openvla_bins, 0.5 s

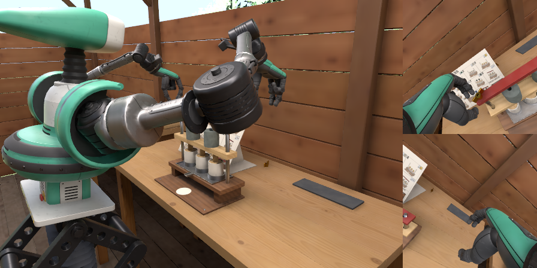R 189 -92 873, 3 96 29, 81 -19 56, 60, tips 15 9 124, 23 84 125, 6 84 125, -10 40 66, -21 39 59. L -115 -152 1230, 12 94 31, -80 28 -52, 28, tips 15 -25 124, 24 -68 125, 6 -68 126, -10 -40 66, -21 -39 60. Base. Camera 553, -3 -96 -28

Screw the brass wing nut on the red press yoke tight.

128 128 128 128 128 128 159 128 128 128 128 128 128 128 128 128 128 128 128 128 128 128 93 131 119 123 177 171 75 128 128 128 128 128 128 128 128 128 128 128 128 128 128 128 128 128 128
